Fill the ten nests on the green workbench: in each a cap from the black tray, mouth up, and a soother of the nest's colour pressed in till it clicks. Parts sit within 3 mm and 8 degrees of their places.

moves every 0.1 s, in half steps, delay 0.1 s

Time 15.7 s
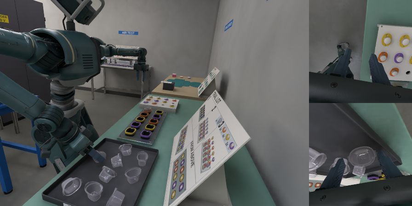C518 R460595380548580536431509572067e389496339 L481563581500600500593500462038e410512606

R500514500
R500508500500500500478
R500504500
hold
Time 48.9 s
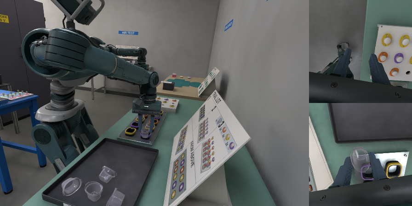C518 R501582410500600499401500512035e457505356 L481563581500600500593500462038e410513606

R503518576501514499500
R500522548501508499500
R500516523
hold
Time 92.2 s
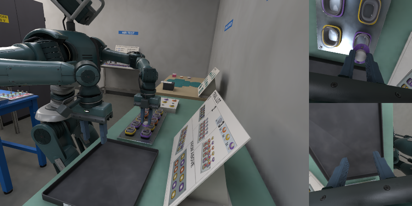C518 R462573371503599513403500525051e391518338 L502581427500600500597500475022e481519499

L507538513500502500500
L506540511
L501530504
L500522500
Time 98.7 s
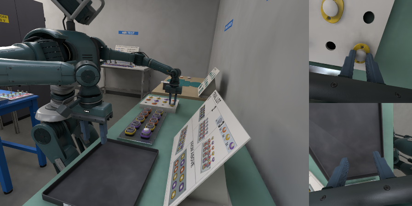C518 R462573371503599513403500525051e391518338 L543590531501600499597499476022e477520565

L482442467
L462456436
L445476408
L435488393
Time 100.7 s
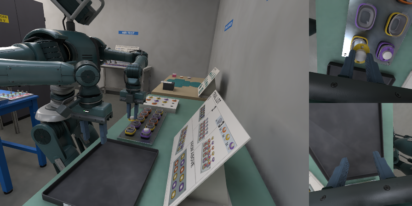C518 R462573371503599512403500525051e391518338 L484580434500600500597500477022e484517508

L501502501
hold
hold
hold
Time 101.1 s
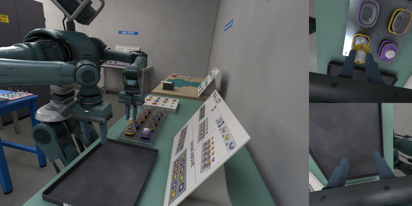C518 R462573371503599513403500525051e391518338 L484581434500600500597500477022e484517508

L499520501500502500500
L499538501500504500500
L499540499
L500530500
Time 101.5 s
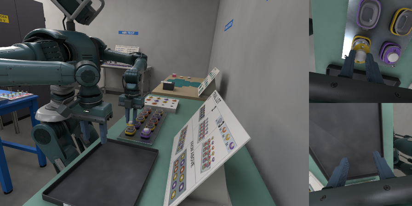C518 R462573371503599513403500525051e390518338 L484586434500600500597500476022e484519508

L500522500
L500516500
L500516500
L500516500
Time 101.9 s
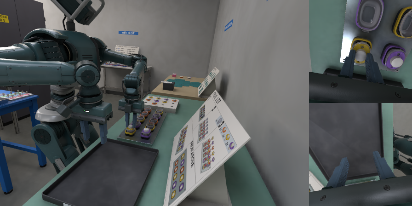C518 R462573371503599513403500525051e390518338 L484591434500600500597500476022e483522507

L500518500
L500522500
hold
L500518500
L500502500
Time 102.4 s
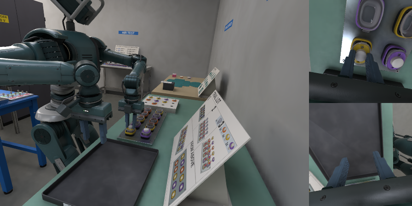C518 R461573371504599512403500525051e390518338 L484591434500600500597500476022e483523507

L500486500
L500484500
L499488501
hold
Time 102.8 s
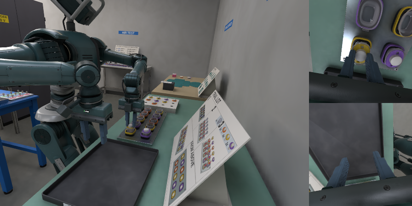C518 R462573371503599513403500525051e391518338 L484589434500600500597500476022e483522507

hold
L501508499
L501514499500500500510
L500512500
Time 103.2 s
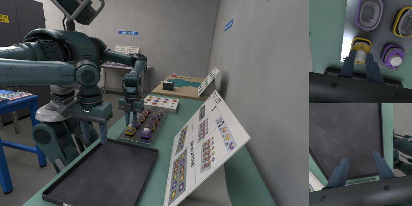C518 R462573371503599513403500525051e390518338 L484590434500600500597500476022e483522507

hold
hold
hold
L500498500
L500492500
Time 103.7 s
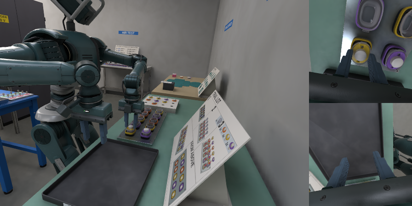C518 R462573371503599513403500525051e390518338 L484591434500600500597500476032e483522507

L500478500
L503464506
L516460535
L528464568500502500500
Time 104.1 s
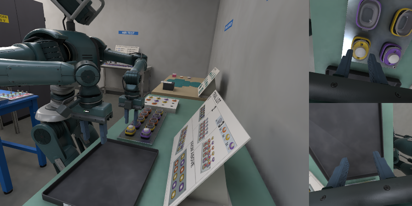C518 R462573371503599513403500525051e390518338 L484585435500600500597500475032e484520508

L541478598500506500500
L547488615500506500500
L550496623503506500500
L550500623503506500500
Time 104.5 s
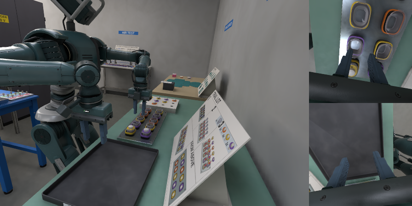C518 R462573371503599513403500525051e390518338 L493581456500600499596500472032e487516527

L551502622501508501500
L551502624501508501500
L550502623501506499500
L550502623501506499500
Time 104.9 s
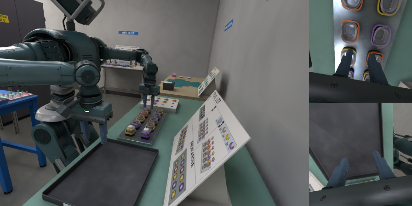C518 R462573371503599513403500525051e390518338 L503581483500600500594500467032e483515551

L550500623501506501500e463492579
L551500622501506501500e459488575
L551500622501506499500
L550502623501506499500
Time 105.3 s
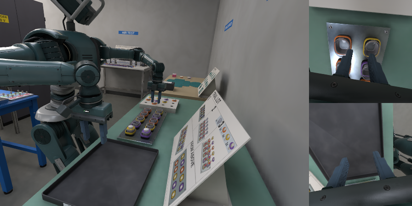C518 R462573371503599513403500525051e390518338 L514581509500600500593500463032e475513569

L550502623501506501500
L550502623501506501500
L548504619503508500500
L544506612501506499500
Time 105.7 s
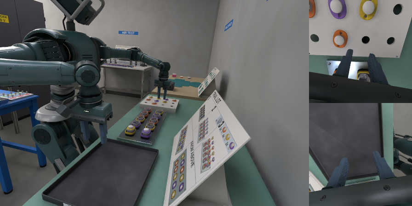C518 R462573371503599513403500525051e390518338 L524581535500600500591500459032e467514580

L537512588500504500500
L525516559
L513512530
hold
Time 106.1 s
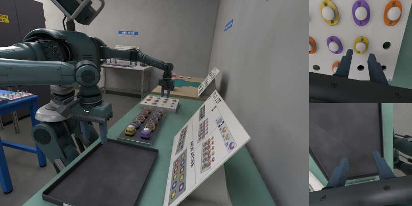C518 R462573371503599513403500525051e390518338 L531584552499600499590500456032e464515583

hold
hold
L500518500501504499500
L499534499501506499500
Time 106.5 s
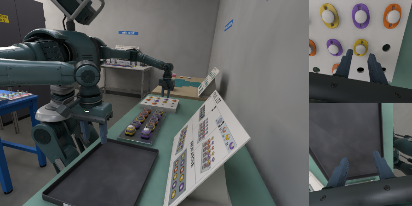C518 R462573371503599513403500525051e390518338 L531584552500600500590500456032e464515583

L500536497500506500500
L501528499
L500520500
L499512499500500500480
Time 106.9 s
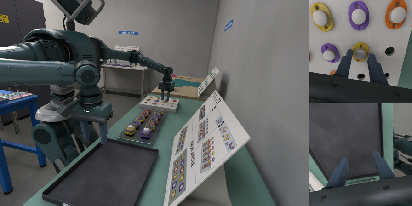C518 R462573371503599513403500525051e390518338 L531590552500600500588500453032e465518582

L500504500
hold
hold
hold
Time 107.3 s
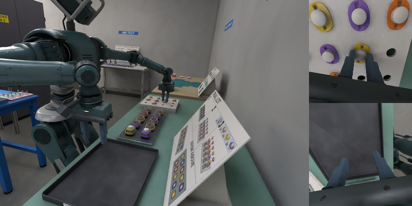C518 R462573371503599513403500525051e390518338 L531592552500600500588500453022e465519582

hold
L500496500
L500486500
L500472500
L500452500e499474504
L500440494500498500500
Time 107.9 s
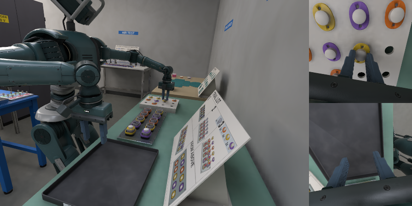C518 R462573371503599513403500525051e390518338 L531589552500600500588500453022e465518582

L493444467500496500500
L484460434500496500500
L477476401500494500500
L473488383500492500500
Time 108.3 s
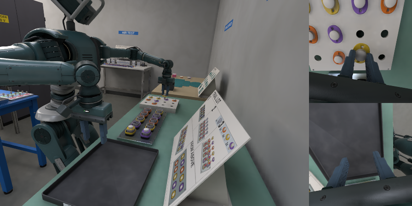C518 R462573371503599513403500525051e391518338 L529577542501600500589500455022e465513582

L472496376500492500500
Re500502500 L472500376499492501500e541494448
L470502377499490501500
L470500377499490499500
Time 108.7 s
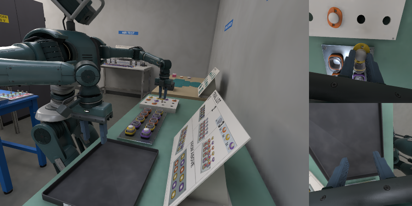C518 R462573371503599512403500525051e391518338 L523577516500600501592500461022e473512573

L469498376499492499500
L470500377499492501500
L472500376499490501500
L472500376499490499500
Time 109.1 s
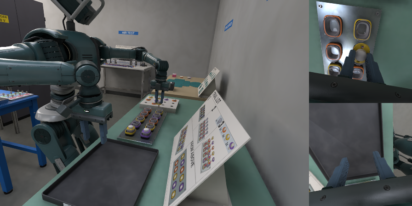C518 R462573371503599512403500525051e391518338 L517577490500600501595501467022e481512557

L470500377499492499500
L470502377499492501500e518500397
L472508381499492501500
L474512390499492499500
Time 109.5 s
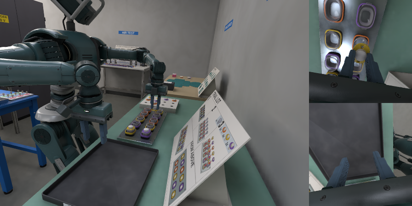C518 R462573371503599512403500525051e391518338 L511577463499600501596501474022e486513536

L479520417499494499500
L487526448
L494518477
L499508493
